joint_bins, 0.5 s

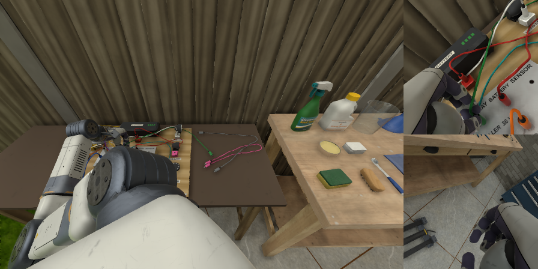R joints -46 70 67 124 79 -79 16, 392 -471 1092, 0 0 -100, 100 0 0, 6, tips 18 32 106, 18 62 108, 7 44 74, -10 40 66, -22 39 59. L joints -48 16 85 104 64 -70 -15, 42 686 896, 5 -4 -100, -66 -75 0, 0, tips 15 -40 123, 21 -56 126, 5 -52 122, -10 -43 56, -22 -42 51. Torso joints 731. Base. Head 58 43. Camera 93 69 1448, 38 62 -69, 85 -52 0

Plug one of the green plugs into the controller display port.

128 128 128 129 128 128 129 18 128 128 128 128 128 128 128 128 128 128 128 128 128 128 128 129 128 126 126 127 130 126 0 128 127 129 128 128 128 127 128 129 128 128 128 128 128 128 128 128 128 128 128 128
